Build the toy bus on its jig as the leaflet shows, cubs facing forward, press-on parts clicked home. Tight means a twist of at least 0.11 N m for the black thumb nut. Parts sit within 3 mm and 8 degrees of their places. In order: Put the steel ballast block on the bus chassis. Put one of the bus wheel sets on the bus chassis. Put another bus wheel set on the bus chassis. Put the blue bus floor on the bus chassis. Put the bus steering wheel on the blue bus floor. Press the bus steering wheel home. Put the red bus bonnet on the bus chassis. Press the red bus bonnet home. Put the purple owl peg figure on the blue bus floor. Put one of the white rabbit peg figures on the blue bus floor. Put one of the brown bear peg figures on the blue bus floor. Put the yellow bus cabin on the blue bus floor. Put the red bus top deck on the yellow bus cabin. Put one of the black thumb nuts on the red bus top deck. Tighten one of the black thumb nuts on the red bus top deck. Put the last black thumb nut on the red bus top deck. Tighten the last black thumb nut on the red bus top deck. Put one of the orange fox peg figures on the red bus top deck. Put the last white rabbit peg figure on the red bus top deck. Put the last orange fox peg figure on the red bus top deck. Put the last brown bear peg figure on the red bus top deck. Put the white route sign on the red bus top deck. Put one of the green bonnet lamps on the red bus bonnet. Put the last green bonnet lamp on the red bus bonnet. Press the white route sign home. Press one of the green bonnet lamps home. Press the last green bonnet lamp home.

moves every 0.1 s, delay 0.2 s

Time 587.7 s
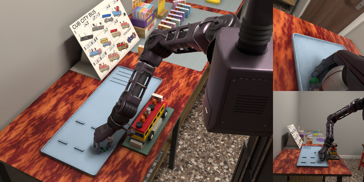C541 R470745441500600500405500470008t513528605i520550606m505548606r492534556l482533550e523656488

R500494499t501509497i499496499m500496498
R500483499t500507498l501500498
R503468502500501500500i499495499r500500498l500500498
R509455506500503500500r500500498l500500498e507470523
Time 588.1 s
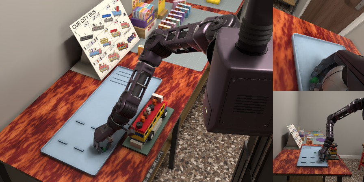C541 R470743441500600500405500470007t513530604i520551606m505548605r492534553l482533548e523654489

R518451514500506500500e517468528
R527454521500510500500e527469530
R536464528500513500500t501507498r500501499l500501499
R541472532500515499500
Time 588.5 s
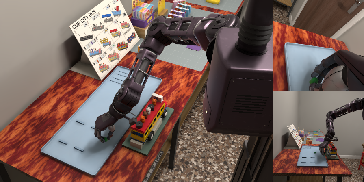C541 R473729444500600500404500474007t513529604i520550606m505548605r492534551l482533546e526645496

R543479534500515499500
R543481536500516499500
R543482535501516500500
R544482535501516500500
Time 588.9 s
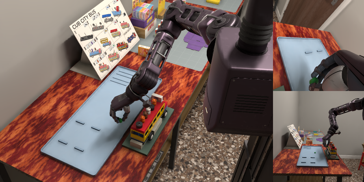C541 R491716458500600500400500495007t513529605i520550606m505548605r492535550l482534546e547634508

R543482535500516500500
R543482535500516499500
R543483535500516499500
R544484536500516499500
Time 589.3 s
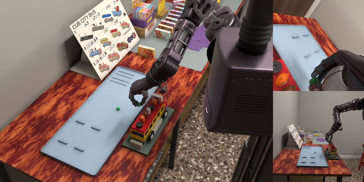C541 R508709473500600500401500517007t513529605i520550606m505548605r492535550l482534546e566623512

R542492535500516500500e540471493
R540506533500515500500
R530526525500512500500
R517544514
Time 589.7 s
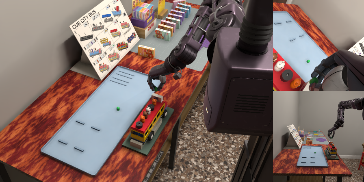C541 R525704487500600500408500538007t513529605i520550606m505548605r492535550l482534546e581611510

R504550505
R499544500
R499529499
R500513498
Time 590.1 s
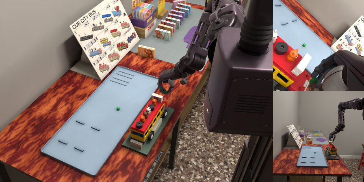C541 R531720492500600500411500545007t513529605i520550606m505548605r492535550l482534546e572621512

hold
hold
hold
hold
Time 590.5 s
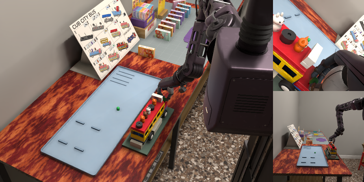C541 R531725492500600500411500545007t513529605i520550606m505548605r492535550l482534546e569624512

hold
R500502499
R500504499
R499505499
R499505499
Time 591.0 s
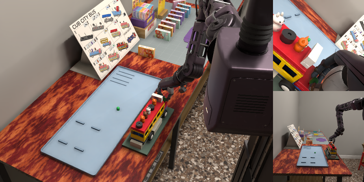C541 R531726492500600500411500545007t513529605i520550606m505548605r492535550l482534546e568624512

R499505499
R500504499
R500503499
hold
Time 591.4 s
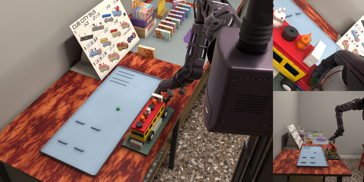C541 R531728492500600500411500545007t513529605i520550606m505548605r492535550l482534546e566626512

hold
hold
Rt501504499i500498499m500499500
R499499499t499500500i500499500m500499500
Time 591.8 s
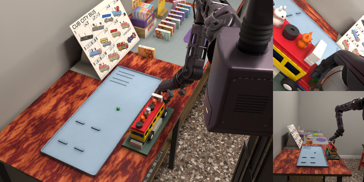C541 R531728492500600500411500545007t513529605i520550606m505548605r492535550l482534546e566626512

R499498499t500498500i500502500m500502500
R499496499t500496500i500504500m500504500
R500488499t500492500i500509500m500510500r500500501l500500501
R499476499i500507500m500509500r500499502l500499502
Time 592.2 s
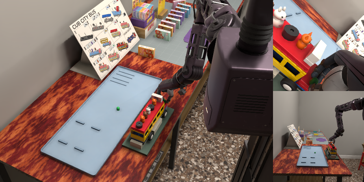C541 R531728492500600500411500545011t513527605i520552606m506550605r492535550l482534546e567626512

R493460500t500496500m500506500r500498503l500499503
R484452501
R467464503r500500502l500499502
R451485504500500500500l500500501
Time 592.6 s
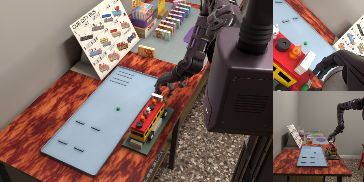C541 R529714493501600500411501545025t513520605i520558606m506559605r492533553l482533548e576616511

R441506506l500500501
R439517507r500500501
R441522506
R443524505
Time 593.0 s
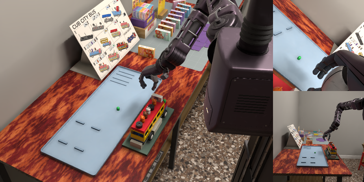C541 R508713495501600500411501545026t513520605i520559606m506559605r492533554l482533550e568621512

R446528504
R451534504
R465538503
R480538502
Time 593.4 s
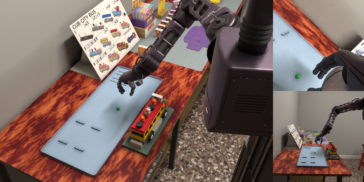C541 R489723497501600500411501545026t513520605i520559606m506559605r492533555l482533550e554630511

R493525500
hold
hold
R501500499
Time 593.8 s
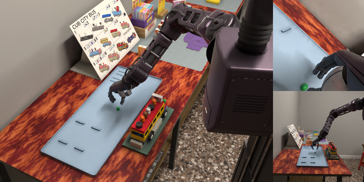C541 R481735498501600500411501546026t513520605i520559606m506559605r492533555l482533550e543640506

hold
hold
R501512499
R502524499500501501500e492515492
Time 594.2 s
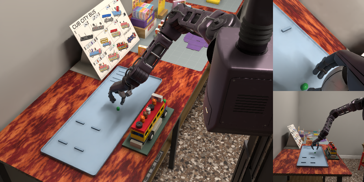C541 R481735498501600500411501545026t513520605i520559606m506559605r492533555l482533550e543641505

R501527499
R500519499
R500509499
hold
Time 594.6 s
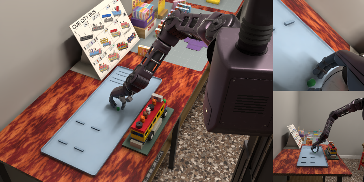C541 R481744498500600500411500546026t513520605i520559606m506559605r492533555l482533550e540646502

R500500499
hold
hold
Rt500506500i500494500m500495500
hold
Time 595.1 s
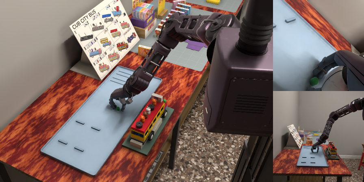C541 R482745498500600500411500546026t513520605i520559606m506559605r492533555l482533550e540647502

Rt500506500i500493500m500494500
Rt500506500i500493500m500494500
Rt500506500i500493500m500494500
Rt500506500i500493500m500494500
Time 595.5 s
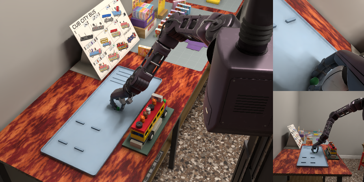C541 R482745498500600500411500546012t513526605i520551606m506552606r492533555l482533550e540647502

Rt500501499i499498499m500494499
Rt500506498i499496498m500498499
Rt501510497i499495498m499498498r500501498l501500498
Ri499496499r500500497
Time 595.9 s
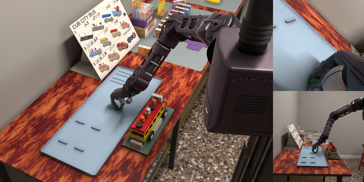C541 R481745498500600500411500546008t512527605i520548606m506547606r492533555l482533550e540647502

R501495499t501509498
R502486499500499500500r500500498l500500498
R510476500500498500500
R524469499500495500500
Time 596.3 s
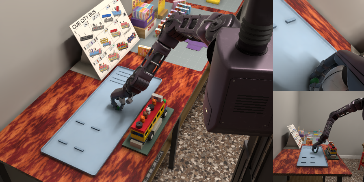C541 R482744498500600500411500546006t512529605i520548606m505548605r492533552l482533548e540647502

R538469498500493500500i499494498r499501498l500501499
R547474497500491500500
R551479498500491499500
R551482498500491499500
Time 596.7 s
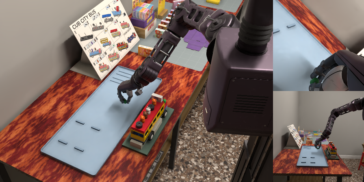C541 R492733497500600500408500540006t512529605i520548606m505548605r492534550l482534546e549638508

R551484497500491499500
R552485497499490499500
R545491497499491499500
R531500498500494499500
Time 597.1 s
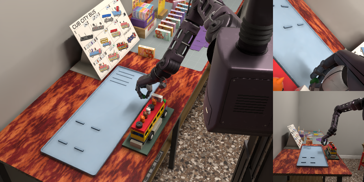C541 R515725497501600500404501526006t512529605i521548606m505548605r491534550l482534546e566624512

R515506498500497500500
R505505500
hold
hold
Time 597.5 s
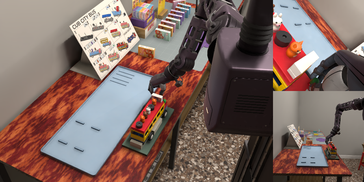C541 R523726496501600500402501521006t512529605i521548606m505548605r491534550l482534546e569622512

hold
R499502498
R499504498
R499505498
R499504498
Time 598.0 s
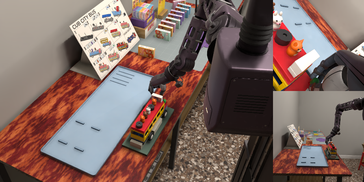C541 R523726496501600500402501521006t512529605i521548606m505548605r491534550l482534546e569622512

R499504498
R499504499
hold
hold
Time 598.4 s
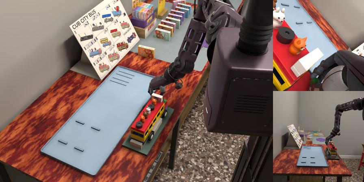C541 R523728496501600500402501521006t512529605i521548606m505548605r491534550l482534546e568624512

hold
Rt500504499i499497499m500499500
R500501499t500499500i500499500m500499500
Rt500498500i500502500m500502500
Rt500496500i500504500m500504500
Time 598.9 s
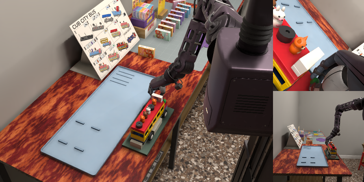C541 R523728496501600500402501521006t512529605i521547606m505548605r491534550l482534546e568625512

Rt500493500i501510500m500509500r500500501l500500501
Rt500494499i500510499m500507500r500499502l500499502
Ri499510499m500503500r500499503l500499503
R499500499t501497499i499505499
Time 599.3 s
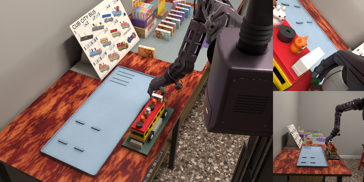C541 R523729496501600500402501521017t512524605i521552606m505555605r491534550l482534546e568625512

R499496499t501498500i499499500r500500502l501499502
R499491499t501500500i500497501r500500502l501500501
R499480498t500502501l501500501
R499468497i500498500r500500501l500500501
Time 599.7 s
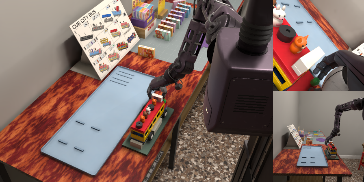C541 R523728496501600500402501521024t513520604i520558605m505556605r491533554l482533549e568624512

R499460492
R499459485t500501500r500500501
R498468478e514483498
R498483474
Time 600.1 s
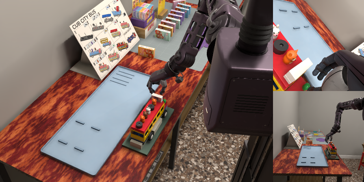C541 R523716494501600500402501521021t513522605i520556605m505556605r491533555l482533550e575613512

R498496478
R499501487
hold
hold
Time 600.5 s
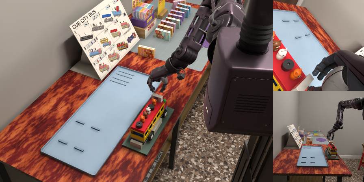C541 R523709486501600500402501521020t513523605i520556605m505556605r491533556l482533550e575613511

hold
Ri500502501m500499500
Rt499492501i499510502m500493495
Rt499481501i497522501m499482480
Rt500472499i495527498m500482466
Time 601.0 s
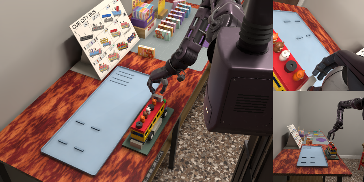C541 R522709486501600500402501521022t513521605i520559606m505554604r491533556l482533550e575613511

Rt500475498i495523497m500490470
Rt500484497i498513497m501498481
Rt500493498i497505498m501500490
Rm500500494
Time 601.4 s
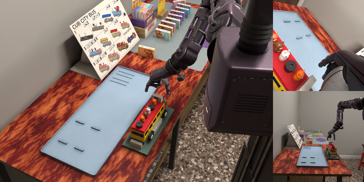C541 R522709486501600500402501521058t512492604i515588604m505536568r491533556l482533550e575613511

hold
hold
hold
R499501499500500501500t500507501i500493502
R498501499t500510501i500488502
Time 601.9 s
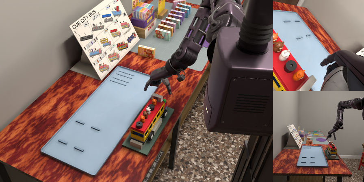C541 R522709486501600500402501521060t512490603i512589603m505536562r491533556l482533550e575613511

R498502499500500501500t500509501
Rt500507500i500493500
R500502499t500507500i500495500
Rt500506500i500494500
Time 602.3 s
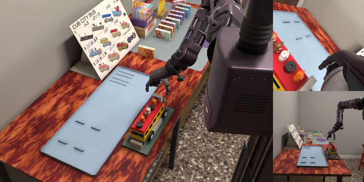C541 R522710486499600500402500521044t513500604i512577605m505536562r491533556l482533550e575614512

Rt500506500i500494500
R499501498t500505500i500494500
R499502498t500504500i500495500
Rt500504500i500495500
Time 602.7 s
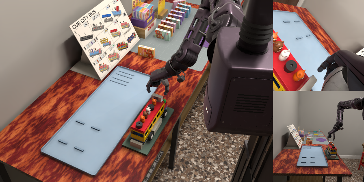C541 R522711486499600500402500521033t513508604i512570605m505536562r491533556l482533550e574614512

R500501499t500504500i500495500
R500501500t500504500i500495500
Rt500504500i500495500
R499501499t500504500i500495500
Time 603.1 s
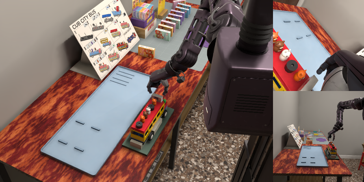C541 R522711486500600500402500521025t512512604i513564605m505536562r491533556l482533550e574615512

Rt500504500i500495500
Rt500504500i500495500
Rt500504500i500495500
Rt500504500i500495500
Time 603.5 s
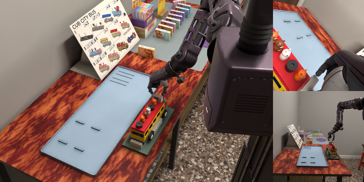C541 R522712486500600500402500521019t513516604i513559605m505536562r491533556l482533550e574615512

Rt500504500i500495500
Rt500504500i500495500
Rt500504500i500495500
Rt500504500i501495500
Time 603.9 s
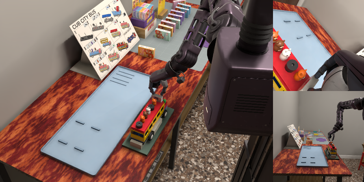C541 R522712486500600500402500521010t513521604i513552605m505536562r491533556l482533550e574615512

Rt500504500i501495500
Rt500504500i501495500
Rt500504500i501495500
Rt500504500i500495499
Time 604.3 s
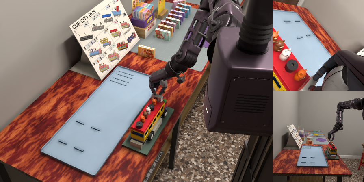C541 R522712486500600500402500521003t513526604i514547606m505536562r491533556l482533550e574615512

Rt500504500
Rt500504500
Rt500504500
Rt500505500
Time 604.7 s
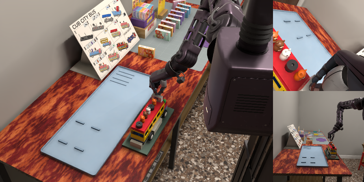C541 R522712486500600500402500521000t513530604i514542605m505536562r491533556l482533550e574615512

Rt500505500
Rt500502499
Rt500505498i501495499m500500498r500501499l500500499
Rr500500498l501500498
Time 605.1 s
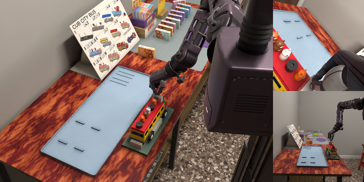C541 R522712486500600500402500521000t513533605i514543605m505536562r491533556l482533550e574615512

Rm500500497r500500497
Rl501500498
R500500499m500500498r500501498
Rm500500498l500501499
R500502500r500501499l500501499
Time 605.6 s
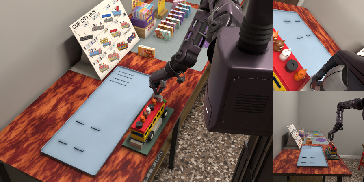C541 R522712486500600500402500521000t513534604i514542605m505536559r492534552l482533547e574615512

R500505500
R500507499r500500499
R500507498
R500510499t501508498i501493497
R500512500t501512496i502488495m501501499r500501499l500500499
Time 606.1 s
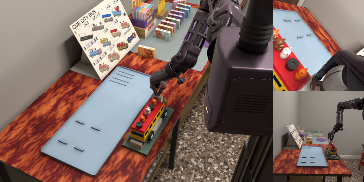C541 R522713486499600500402499521000t513534604i514542605m505536557r492534551l482534547e573616512

R500513500i502487495m501500498r500500498l500500498
R499515500m500500497r500500498
R499516499r500500498l500501498
R498517500t502511496m500500498r500501498
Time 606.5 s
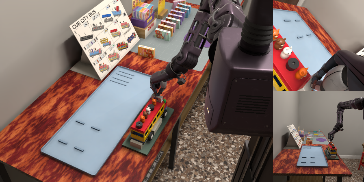C541 R523713486499600500402499521000t512535604i515542605m506537556r492535550l482534545e573617512

Rm500501498
Rl500501499
R498513501i501487495r500501499
R498508501
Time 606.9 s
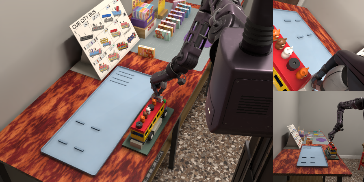C541 R523713485499600500402499521000t511536603i515542605m505537553r492535548l482535543e573617512

R498502500
R498496500t502509497i498492496
R499494500t502507499i497495498m500500501r500500501l501499501
R500495498t503511497i498491496m500500502
